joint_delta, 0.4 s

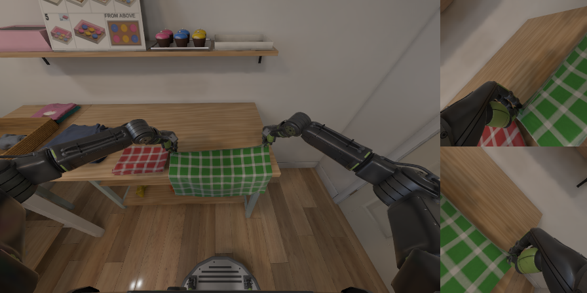R joints 64 44 -68 86 56 -58 26, 603 -219 929, 1 -1 -100, 96 28 0, 0, tips 17 42 124, 22 51 126, 8 48 125, -12 47 122, -27 49 109. L joints 75 51 -86 97 55 -54 44, 564 223 929, 0 0 -100, -98 20 0, 0, tips 16 -47 122, 27 -54 126, 4 -52 125, -12 -47 122, -27 -49 109. Torso joints 460. Base. Head 0 46. Camera 105 0 1430, 70 0 -72, 0 -100 0

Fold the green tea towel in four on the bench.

R503491501484502503491500t502532482i496479490m498490495r500501500l500500500 L500495502488500505494500t503476486i493518492m501507496r500500500l500500500 B500500500
